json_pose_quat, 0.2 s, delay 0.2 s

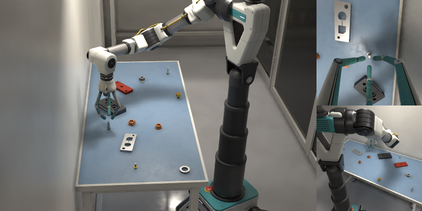R 583 -235 920, 0 0 -100, 53 -85 0, 27, tips 0 -20 200, 18 10 199, -17 10 199. Base. Camera 1282 1504 2113, -42 -75 -52, -88 48 1
{"arm": {"position": [0.583, -0.235, 0.920], "rotation": [0.000, -0.961, -0.278, -0.002], "gripper": 0.027, "thumb": [0.000, -0.020, 0.200], "index": [0.018, 0.010, 0.199], "middle": [-0.017, 0.010, 0.199]}, "base": [0.000, 0.000, 0.000]}

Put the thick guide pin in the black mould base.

{"arm": {"position": [0.588, -0.228, 0.895], "gripper": 0.020, "thumb": [0.000, -0.017, 0.199], "index": [0.015, 0.009, 0.199], "middle": [-0.014, 0.008, 0.198]}}
